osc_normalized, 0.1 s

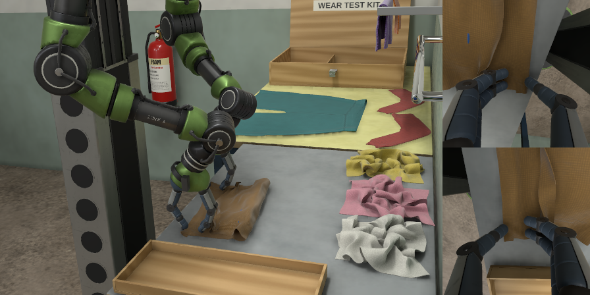R 180 -147 819, 0 0 -100, 99 12 0, 26, tips 0 -22 146, 12 21 146, -12 21 147. L 152 87 818, 0 0 -100, -99 -12 0, 26, tips 0 22 145, 12 -21 146, -12 -21 147. Base. Camera 628 -1185 1405, -32 89 -34, 95 32 -5

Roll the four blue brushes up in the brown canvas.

[-0.004, 0.001, -0.008, 0.000, 0.000, 0.000, 0.59, 0.000, 0.000, 0.000, 0.000, 0.000, 0.000, 0.000, 0.000, 0.000, 0.000, 0.000, 0.000, 0.000, 0.000, 0.000, 0.58, 0.000, 0.000, 0.000, 0.000, 0.000, 0.000, 0.000, 0.000, 0.000, 0.000, 0.000, 0.000]
